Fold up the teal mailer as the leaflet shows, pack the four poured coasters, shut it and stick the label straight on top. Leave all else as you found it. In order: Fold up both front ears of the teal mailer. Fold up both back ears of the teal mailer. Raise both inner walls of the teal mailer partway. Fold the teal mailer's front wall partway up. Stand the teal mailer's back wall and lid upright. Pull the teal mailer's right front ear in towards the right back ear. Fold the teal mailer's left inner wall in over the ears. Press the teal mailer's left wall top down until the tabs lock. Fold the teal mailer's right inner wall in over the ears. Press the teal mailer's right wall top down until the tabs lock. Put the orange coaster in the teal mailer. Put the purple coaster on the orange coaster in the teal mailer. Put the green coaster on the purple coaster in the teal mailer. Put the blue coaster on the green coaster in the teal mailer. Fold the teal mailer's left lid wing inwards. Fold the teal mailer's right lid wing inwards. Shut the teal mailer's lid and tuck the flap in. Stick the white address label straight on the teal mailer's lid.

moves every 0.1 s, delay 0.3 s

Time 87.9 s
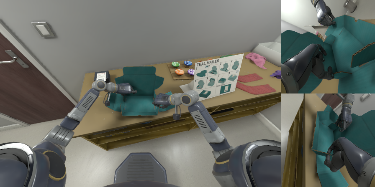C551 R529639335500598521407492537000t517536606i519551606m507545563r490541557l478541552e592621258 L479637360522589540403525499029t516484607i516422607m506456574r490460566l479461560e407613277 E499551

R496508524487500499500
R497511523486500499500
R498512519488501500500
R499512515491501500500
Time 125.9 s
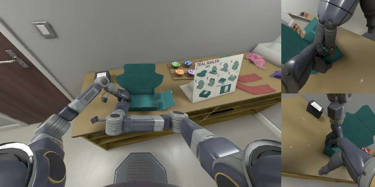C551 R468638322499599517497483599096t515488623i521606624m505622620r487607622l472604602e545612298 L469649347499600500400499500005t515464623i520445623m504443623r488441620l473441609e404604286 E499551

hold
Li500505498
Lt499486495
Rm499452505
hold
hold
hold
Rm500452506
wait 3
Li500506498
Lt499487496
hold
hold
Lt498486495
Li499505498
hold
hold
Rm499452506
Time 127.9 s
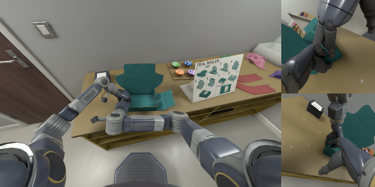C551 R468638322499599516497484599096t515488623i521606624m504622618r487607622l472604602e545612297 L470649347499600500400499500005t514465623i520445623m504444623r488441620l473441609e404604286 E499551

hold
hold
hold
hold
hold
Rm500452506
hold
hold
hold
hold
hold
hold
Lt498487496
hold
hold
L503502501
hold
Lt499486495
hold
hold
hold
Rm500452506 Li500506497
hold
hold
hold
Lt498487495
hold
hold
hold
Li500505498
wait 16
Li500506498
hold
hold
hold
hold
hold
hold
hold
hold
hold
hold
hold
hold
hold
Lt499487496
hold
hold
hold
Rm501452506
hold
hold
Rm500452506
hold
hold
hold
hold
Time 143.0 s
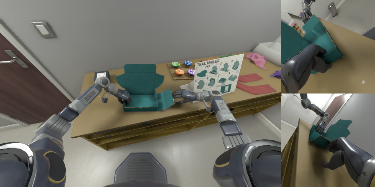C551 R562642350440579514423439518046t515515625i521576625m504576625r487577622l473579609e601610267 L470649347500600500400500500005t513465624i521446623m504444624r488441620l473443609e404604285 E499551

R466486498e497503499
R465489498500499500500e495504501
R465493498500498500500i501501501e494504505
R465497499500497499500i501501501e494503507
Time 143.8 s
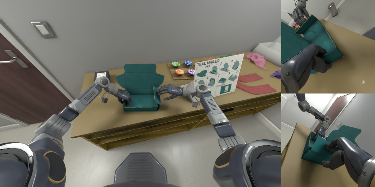C551 R535631349441580512422440516045t515517625i521576626m504576625r487577622l473579609e598613267 L470649347500600500400500500005t513465624i521446623m504444624r488441620l473443609e404604285 E499551

R485510499499494486500
R490508499499495483500
R494508499499495482500
R495509498499495482500
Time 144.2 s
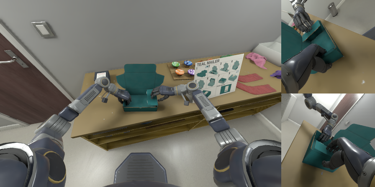C551 R525636349451587506414450509045t515517625i521577626m504577625r487577622l473579609e597611273 L470649347500600500400500500005t513465624i521445623m504444624r488441620l473443609e404604285 E499551

R496509498499496483500e502479522
R496509499499496483500
R496510499500496482500i499499499m500499500
R496510498500496483500
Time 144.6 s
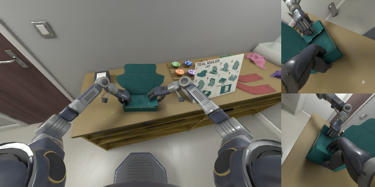C551 R523641348478598501402478502045t515517625i521577626m504577625r487577622l473579609e598602284 L470649347500600500400500500005t513465624i521445623m504444624r488441620l473443609e404604285 E499551

R498506498500497490500
R500502499t500502499
hold
Rm500499500
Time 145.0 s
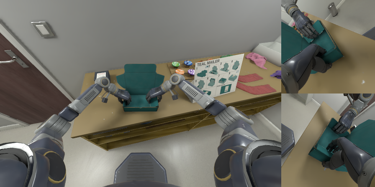C551 R523645348500600500400500497046t515516625i521577625m504577625r487577622l473579609e597595292 L470649347500600500400500500005t513465624i521445623m504444624r488441620l473443609e404604285 E499551

hold
Rt501506500i500497500m500498500r500495500l500495500
R500500499t502521496i500490499m500494499
R500501499t503534491i500483497m500491498
Rt503537488i500482496m500490497
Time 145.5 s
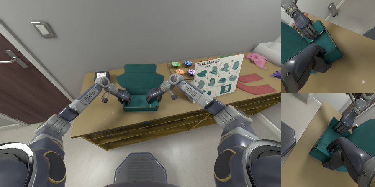C551 R523645348500600500400500497045t515517624i520577625m504577625r487577622l473579609e596595292 L470649347500600500400500500005t513465624i521445623m504444624r488441620l473443609e404604285 E499551

R497500499500500500500t503536487i500484496m500490498r500498500l500498500
R495499499t503533487i500485496m500492498r500494500l500494500
R495499498t503532487i500485496r500494500l500493500
Rr500495500 Lt503484495i499508497m500501499
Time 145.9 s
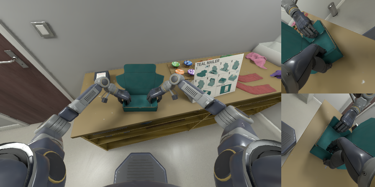C551 R524645348501600500400501497025t516528623i521567624m504568623r487572622l473574609e596595292 L469649347499600500400499500005t513465624i521446623m504445624r488441620l473443609e403604285 E499551

R495499498
R495499498
R496499498
hold
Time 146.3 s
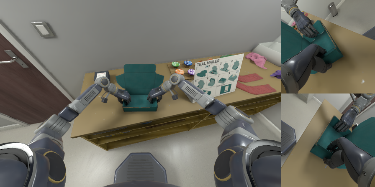C551 R524645348501600500400501497020t516529623i521564624m504564623r487566622l472567609e596595292 L469649347499600500400499500005t513465624i521446623m504445624r488441620l473443609e404604285 E499551

R496499498500499501500
Rm501495499
R496500498
R496500498
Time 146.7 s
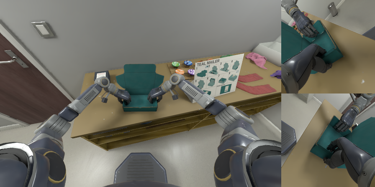C551 R525645348501600500400501497019t516530623i521564624m504565623r487565622l472567609e597595291 L469649347499600500400499500005t513465624i521446623m504445623r488441620l473443609e404604285 E499551

R497500498t502529488
Rm500495498
R497500498500499500500i499486495
R497501498
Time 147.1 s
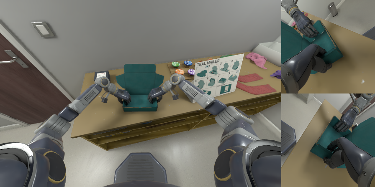C551 R525645348501600500400501497019t516531623i521564624m504564624r487565622l472567609e597595291 L469649347499600500400499500005t513465624i521446623m504445623r488441620l473443609e404604285 E499551

hold
R498501498
hold
R498501498
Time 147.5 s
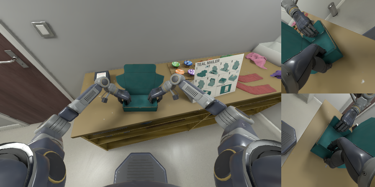C551 R525646348501600500400501497018t516532623i521564624m504564623r487565622l472567609e597595291 L469649347499600500400499500005t513465624i521446623m504445623r488441620l473443609e404604285 E499551

hold
R499502498
hold
hold
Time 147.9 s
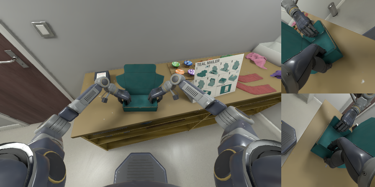C551 R525646348501600500400501497017t516532622i521564624m504565624r487565622l472567609e597595291 L470649347499600500400499500005t513465624i521446623m504445623r488441620l473443609e404604285 E499551

R499502498500499500500t502526489m500493497
hold
R500502498
R500503499
R500503499t502529488i499481494m501489497r500496500l500496500
